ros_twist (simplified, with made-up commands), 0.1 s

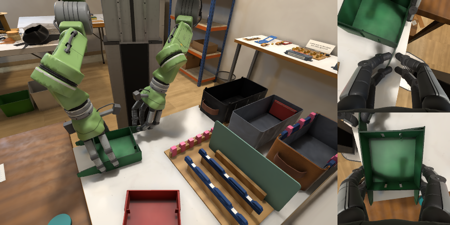R 430 -146 34, -3 21 -98, 99 17 0, 116, tips 18 -68 148, 18 64 149, -18 64 149, -18 -68 147. L 339 -26 29, 8 -41 -91, -88 -46 13, 7, tips 18 10 147, 18 -12 147, -18 -11 147, -18 10 146. Base. Camera 822 -70 455, -76 23 -60, 25 97 5

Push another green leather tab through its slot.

right_twist: {linear: {x: 0.000, y: 0.000, z: 0.000}, angular: {x: 0.00, y: 0.00, z: 0.00}}
right_gripper: {position: 0.101}
right_thumb: {thumb_x: 0.000, thumb_y: 0.000, thumb_z: 0.000}
right_index: {index_x: 0.000, index_y: 0.000, index_z: 0.000}
right_middle: {middle_x: 0.000, middle_y: 0.000, middle_z: 0.000}
right_ring: {ring_x: 0.000, ring_y: 0.000, ring_z: 0.000}
left_twist: {linear: {x: 0.005, y: 0.001, z: -0.008}, angular: {x: 0.01, y: -0.25, z: -0.65}}
left_gripper: {position: 0.005}
left_thumb: {thumb_x: 0.000, thumb_y: 0.000, thumb_z: 0.000}
left_index: {index_x: 0.000, index_y: 0.000, index_z: 0.000}
left_middle: {middle_x: 0.000, middle_y: 0.000, middle_z: 0.000}
left_ring: {ring_x: 0.000, ring_y: 0.000, ring_z: 0.000}
cmd_vel: {linear: {x: 0.000, y: 0.000}, angular: {z: 0.00}}
